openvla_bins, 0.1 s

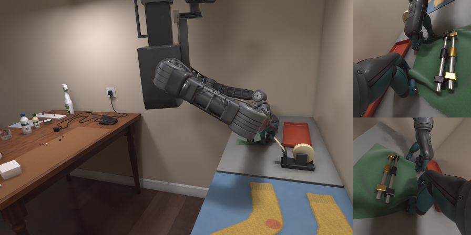R 467 136 1261, 10 94 33, 69 -30 66, 11, tips 17 29 105, 18 66 105, 6 44 69, -10 40 61. L 527 92 1376, 8 95 29, -34 -25 91, 7, tips 18 -31 106, 18 -63 108, 6 -44 74, -10 -40 66. Base. Camera 561, -8 -94 -32

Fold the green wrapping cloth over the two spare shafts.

128 129 127 128 128 128 14 128 129 128 129 127 128 128 128 127 128 128 127 128 128 129 128 128 128 11 128 128 128 128 128 128 128 128 128 128 128 128 128 128 128
